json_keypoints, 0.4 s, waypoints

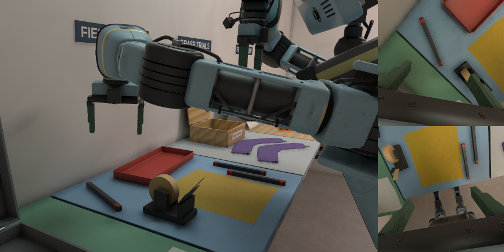R 365 -8 1167, 0 0 -100, 0 -100 0, 110. L 634 235 1010, 7 -6 -100, -82 -57 -2, 110. Base. Camera 77 844 1199, 48 -85 -21, -87 -49 4
{"right": {"points": [365.3, -7.9, 1286.8, 365.4, 57.1, 1166.8, 365.4, -72.9, 1166.8]}, "left": {"points": [626.6, 241.7, 1129.2, 581.2, 197.3, 1008.4, 687.7, 271.9, 1011.0]}, "base": [0.0, 0.0, 0.000]}

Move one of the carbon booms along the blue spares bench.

{"right": {"points": [381.1, -44.6, 1235.2, 380.8, 20.1, 1115.0, 381.9, -109.9, 1115.3]}, "left": {"points": [639.4, 242.1, 1091.4, 619.1, 202.1, 971.3, 682.4, 266.0, 973.0]}, "base": [-0.2, -0.1, 0.000]}
